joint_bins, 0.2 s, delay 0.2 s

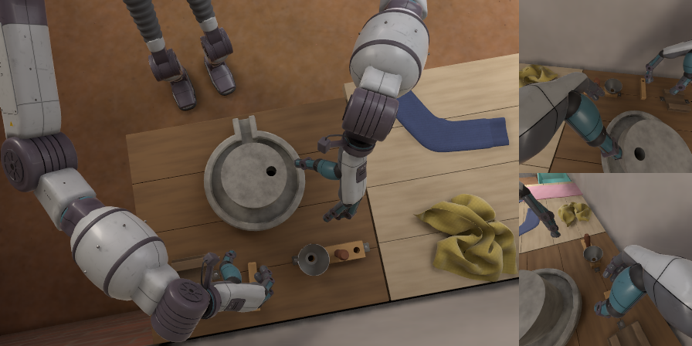R joints 86 24 -46 70 74 -82 5, 844 -66 916, -42 19 -89, 77 58 -24, 62, tips 21 17 153, 30 100 155, 6 99 154. L joints 73 45 -42 108 59 -80 67, 744 148 959, -16 -50 -85, -95 -16 28, 119, tips 22 14 151, 30 -130 153, 6 -130 155. Torso joints 447. Camera 784 -5 1881, -13 5 -99, 38 93 0

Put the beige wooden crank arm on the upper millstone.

130 124 127 116 129 134 91 132 128 128 128 128 128 128 128 128 128 128 128 128 128 128 128 128 255 128 128 128 128 128 128 128 128 128 128
